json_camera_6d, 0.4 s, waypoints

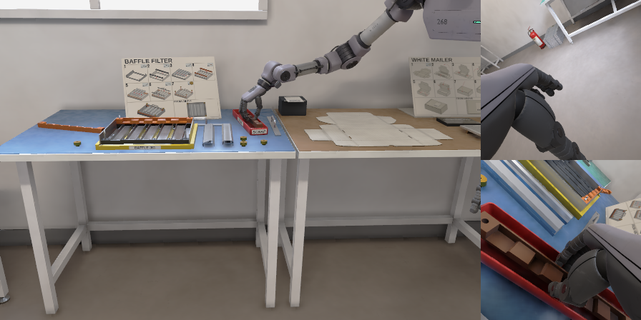R 46 -182 1695, 0 94 34, -97 8 -24, 18, tips 15 29 124, 22 62 125, 5 62 125, -12 62 122, -30 57 110. L 502 83 773, -1 94 34, 84 -18 51, 96, tips 15 12 123, 26 -105 124, 5 -106 125, -16 -106 122, -40 -102 103. Base. Camera 1225, 1 -94 -34
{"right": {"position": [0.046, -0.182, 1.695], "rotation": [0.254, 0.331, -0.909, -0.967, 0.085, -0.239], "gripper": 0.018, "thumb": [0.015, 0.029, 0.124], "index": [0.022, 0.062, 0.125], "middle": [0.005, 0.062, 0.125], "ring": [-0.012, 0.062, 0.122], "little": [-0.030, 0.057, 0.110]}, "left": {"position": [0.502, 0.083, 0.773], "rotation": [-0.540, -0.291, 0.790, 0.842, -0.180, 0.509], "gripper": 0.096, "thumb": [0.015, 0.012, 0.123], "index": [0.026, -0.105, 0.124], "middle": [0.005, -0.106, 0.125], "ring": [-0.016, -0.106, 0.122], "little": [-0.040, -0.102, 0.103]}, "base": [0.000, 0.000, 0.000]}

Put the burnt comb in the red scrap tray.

{"right": {"position": [0.046, -0.177, 1.697], "rotation": [0.253, 0.339, -0.906, -0.967, 0.081, -0.240], "gripper": 0.004, "thumb": [0.018, 0.054, 0.115], "index": [0.021, 0.048, 0.121], "middle": [0.005, 0.056, 0.122], "ring": [-0.012, 0.058, 0.121], "little": [-0.031, 0.057, 0.110]}, "left": {"position": [0.502, 0.083, 0.773], "rotation": [-0.540, -0.292, 0.789, 0.842, -0.180, 0.509], "gripper": 0.096, "thumb": [0.015, 0.012, 0.123], "index": [0.026, -0.105, 0.124], "middle": [0.005, -0.106, 0.125], "ring": [-0.016, -0.106, 0.122], "little": [-0.040, -0.102, 0.103]}, "base": [0.000, 0.000, 0.000]}
